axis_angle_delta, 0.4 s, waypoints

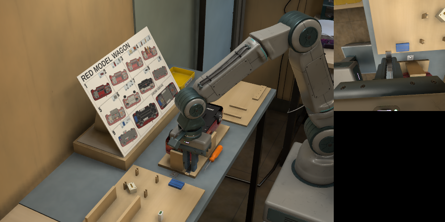R 379 320 99, -2 0 -100, 100 1 -2, 12. Camera -48 1219 983, 40 -72 -57, -88 -48 -2

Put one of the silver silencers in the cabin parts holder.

position: -0.5 2.2 -6.0; rotation: 0.37 -0.93 -0.05 1.3; gripper: 0.0
